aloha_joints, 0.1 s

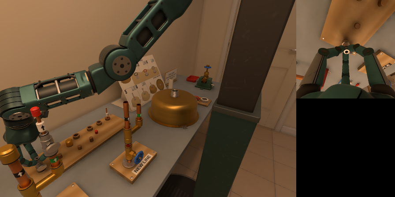R joints -62 38 43 -39 -65 -106, 385 432 64, 0 0 -100, -100 1 0, 9, tips 0 -11 152, 13 8 152, -11 6 152. Torso joints 765. Base. Camera -123 510 467, 51 -74 -44, -82 -57 1
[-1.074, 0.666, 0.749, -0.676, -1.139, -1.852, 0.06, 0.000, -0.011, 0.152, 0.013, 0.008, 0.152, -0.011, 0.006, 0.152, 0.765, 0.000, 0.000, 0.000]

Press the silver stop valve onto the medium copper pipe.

[-1.074, 0.659, 0.781, -0.670, -1.158, -1.868, 0.00, 0.000, 0.003, 0.144, -0.005, -0.003, 0.141, 0.005, -0.003, 0.141, 0.765, 0.000, 0.000, 0.000]
